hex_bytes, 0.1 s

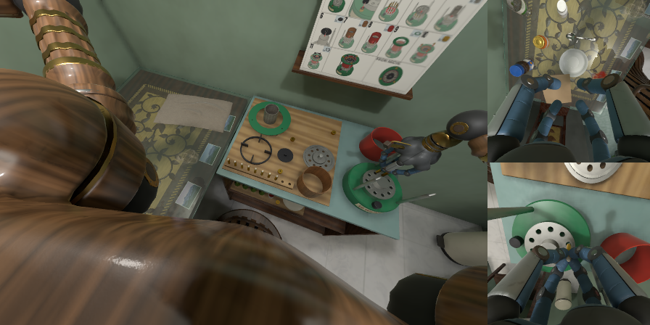R 614 640 277, 0 100 0, 85 0 53, 7, tips 0 -13 178, 14 0 179, 0 13 179, -13 0 179. L -695 346 171, 0 100 0, 76 0 65, 50, tips 0 35 179, 35 0 178, 0 -35 178, -34 0 178. Base. Camera 1557, 0 91 42, 100 0 0

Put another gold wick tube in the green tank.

8087F6848800800800FFF800800800800800800800800800800800800800800800800800800BDD800800800800800800800800800800800800800800800
